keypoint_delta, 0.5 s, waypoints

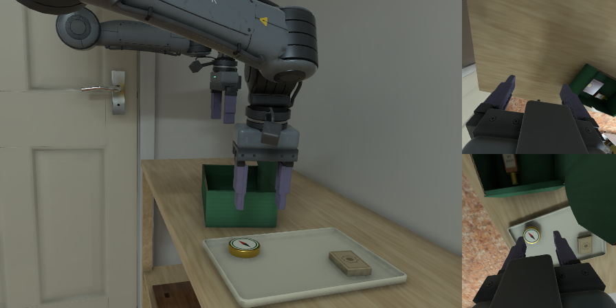R 57 197 611, -2 100 8, 99 0 16, 58. L -19 114 1079, 0 100 0, 36 0 -93, 94. Camera 283, 1 20 98, 100 -5 0

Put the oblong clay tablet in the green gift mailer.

R644528424497499514495498522 L500500500501500501500500501
